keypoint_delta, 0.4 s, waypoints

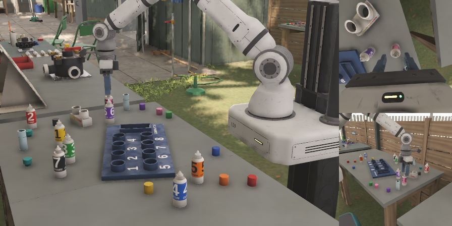R -240 443 1609, 0 100 0, -10 0 99, 52. Base. Camera 1383, 0 32 95, 100 1 0

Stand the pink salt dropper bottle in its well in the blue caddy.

R501551500497499524502499476 B500500500
